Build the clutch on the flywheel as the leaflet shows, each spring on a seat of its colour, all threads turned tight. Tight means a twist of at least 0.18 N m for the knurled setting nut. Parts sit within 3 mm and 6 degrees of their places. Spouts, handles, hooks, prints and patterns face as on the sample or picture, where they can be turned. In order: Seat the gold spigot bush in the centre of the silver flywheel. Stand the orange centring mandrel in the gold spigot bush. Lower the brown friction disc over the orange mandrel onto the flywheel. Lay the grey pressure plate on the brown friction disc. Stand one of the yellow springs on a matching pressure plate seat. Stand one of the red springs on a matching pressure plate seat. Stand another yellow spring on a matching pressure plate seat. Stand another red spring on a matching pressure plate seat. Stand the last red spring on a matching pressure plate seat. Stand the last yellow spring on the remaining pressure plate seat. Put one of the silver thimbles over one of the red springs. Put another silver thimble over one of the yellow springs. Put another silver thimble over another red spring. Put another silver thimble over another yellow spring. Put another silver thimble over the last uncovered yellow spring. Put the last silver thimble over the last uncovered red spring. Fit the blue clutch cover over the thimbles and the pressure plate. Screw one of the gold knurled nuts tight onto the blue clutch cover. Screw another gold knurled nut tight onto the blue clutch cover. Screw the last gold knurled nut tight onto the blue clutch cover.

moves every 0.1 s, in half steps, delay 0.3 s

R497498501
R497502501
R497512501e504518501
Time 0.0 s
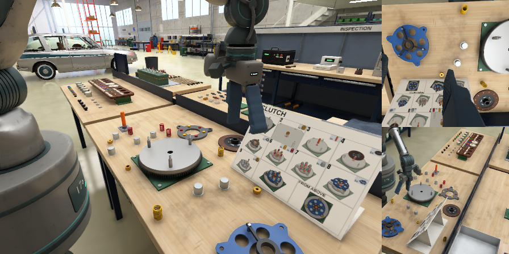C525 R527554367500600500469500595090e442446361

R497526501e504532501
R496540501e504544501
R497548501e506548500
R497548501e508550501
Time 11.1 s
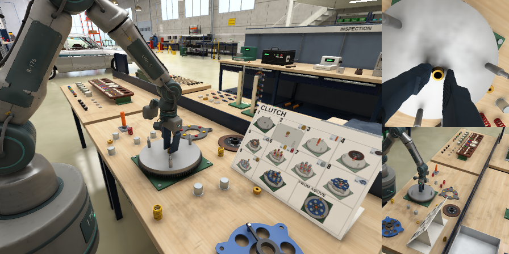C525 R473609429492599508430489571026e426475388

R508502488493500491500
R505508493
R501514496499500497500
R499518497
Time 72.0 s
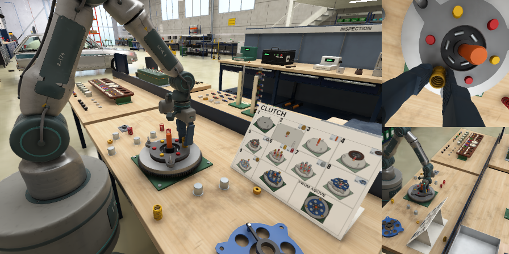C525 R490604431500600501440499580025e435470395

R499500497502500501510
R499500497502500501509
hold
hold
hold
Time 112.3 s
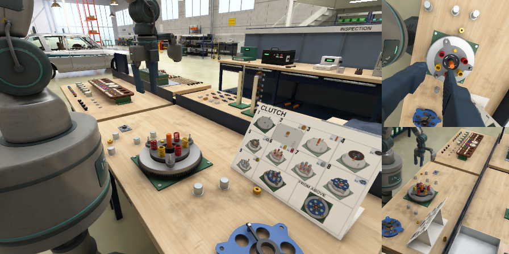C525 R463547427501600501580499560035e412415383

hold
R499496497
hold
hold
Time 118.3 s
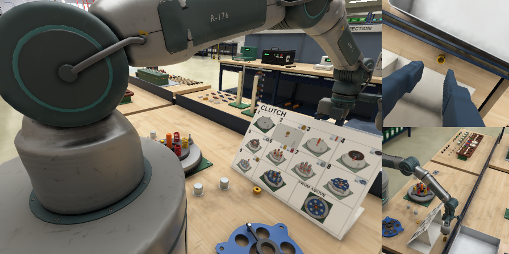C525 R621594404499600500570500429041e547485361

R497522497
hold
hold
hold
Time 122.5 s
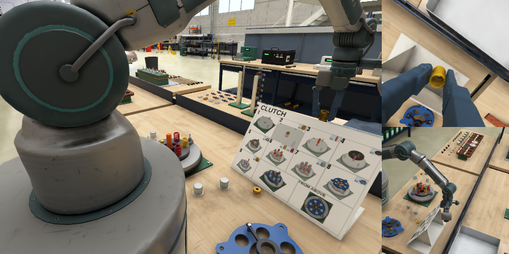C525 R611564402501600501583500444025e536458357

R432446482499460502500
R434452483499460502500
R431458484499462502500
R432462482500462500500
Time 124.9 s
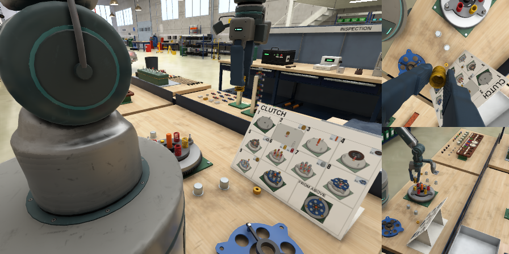C525 R533533384499600500552500586025e480411330

R497496497
B497505500
B493513500
B487524500
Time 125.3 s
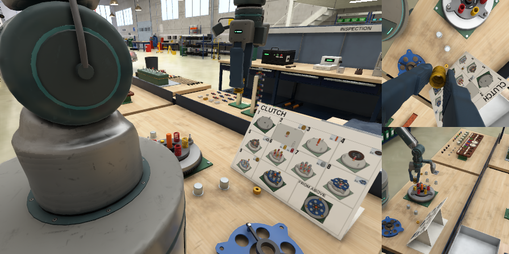C525 R532534384499600500551500586025e480411331

R494498504499500497500 B482533500
R494498504 B477541500
B473548500
B470554500
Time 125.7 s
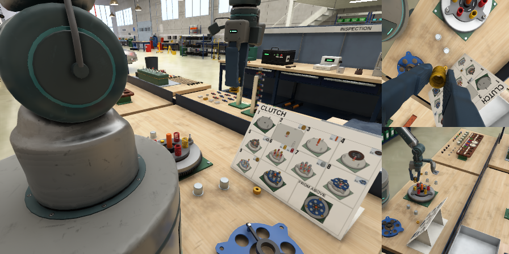C525 R530534385498600501551500586025e476411334

B467558500
B466561500
B466562500
B467560500
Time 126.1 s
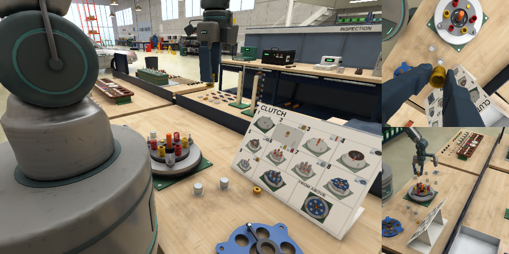C525 R512534402499600500551500586025e459411349

B468557500
B470553500
B474547500
B478540500
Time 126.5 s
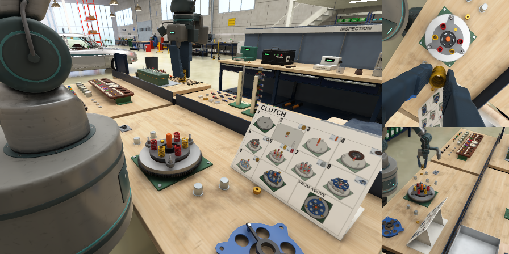C525 R490534422499600500551500586025e438411369

B483531500
B488522500
B493512500
hold
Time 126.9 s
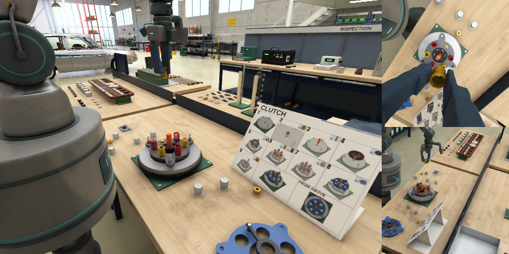C525 R473534437500600500551500586025e421411384

hold
hold
hold
hold
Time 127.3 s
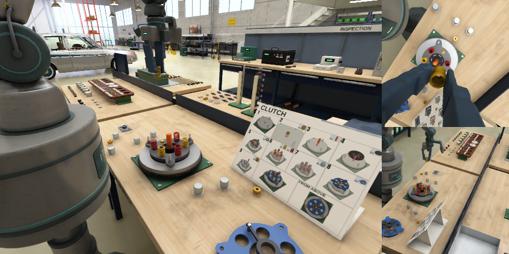C525 R468534442499600500551500586025e416411389

R497500497
R499508496e502510501
R499518497e502522501
R499530497e502534501
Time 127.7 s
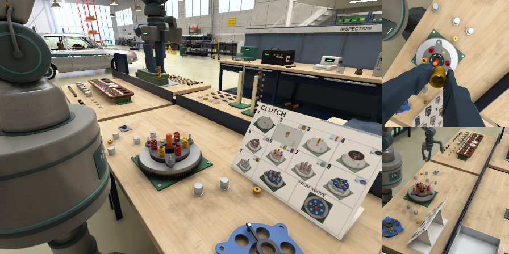C525 R468534442499600500551500586025e416411389

R499538497e502540501
R499548497e505546504
R499550497e505546504
R499548497e505546504
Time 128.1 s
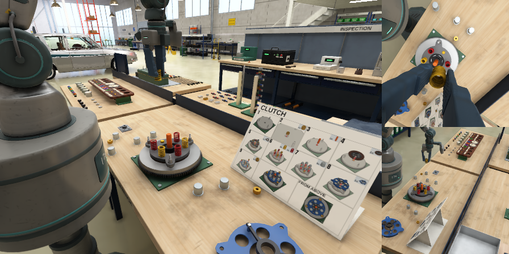C525 R469538442499600500551500586025e416415389

R499542497e502544501
R497540497e500544500
R497540497e500544500
R499538497e500544500
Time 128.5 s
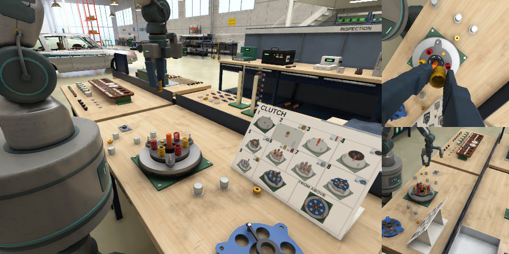C525 R469549442499600500551500586025e417424390

R498540499e502544501
R498540499e501544503
R499540497e502544501
R499538497e502544501
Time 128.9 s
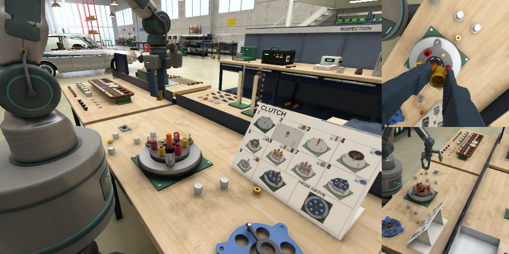C525 R468558442499600500551500586025e417433389

R499540497e502544501
R499542497e503544503
R499542497e502544501
R499540497e500544500
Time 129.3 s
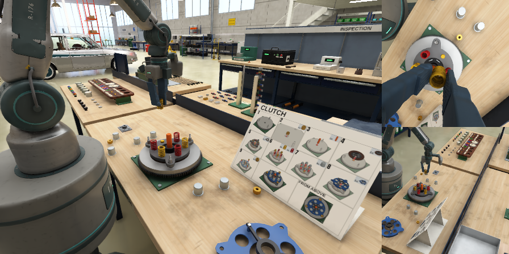C525 R469567442499600500551500586025e417442389

R499540497e500544500
R499540497e502544501
R498538499e500544500
R498532499e497544497
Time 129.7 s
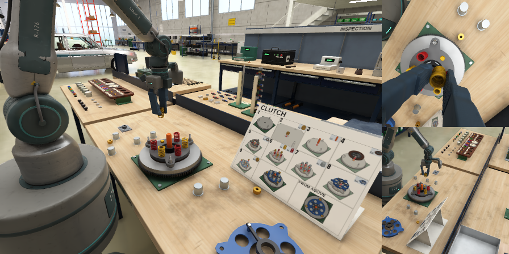C525 R469575442499600500551500586025e417451389

R499522497e495534496
R499510497e499518497
hold
hold
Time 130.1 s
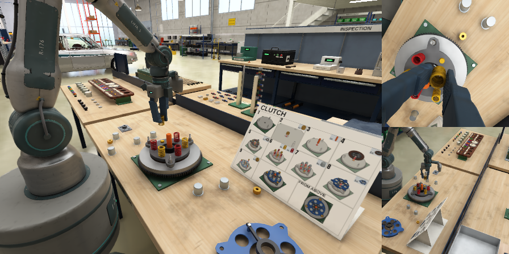C525 R468584442499600500551500586025e416460389

hold
hold
hold
R499504497
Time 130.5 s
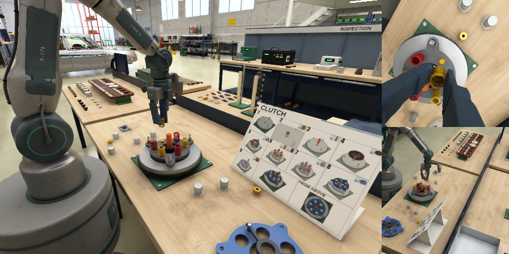C525 R469586442499600500551500586025e416463389

R496516499
R496546499
R496572501
R496570501
R496548501
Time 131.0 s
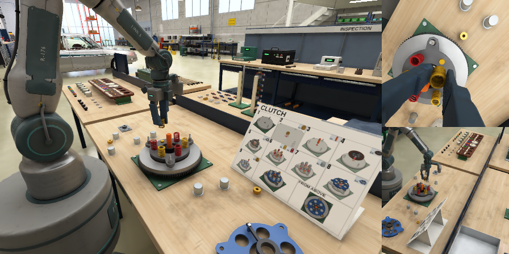C525 R468587442499600500551500586025e417463390

R496522499
hold
hold
R499496497
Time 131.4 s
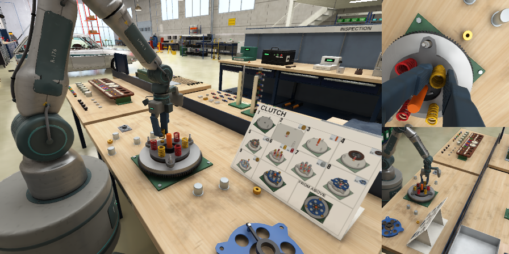C525 R468600442499600500551501586025e423466396

R499498497
R499504497
R501510498501500498500
R501512498
R499512497
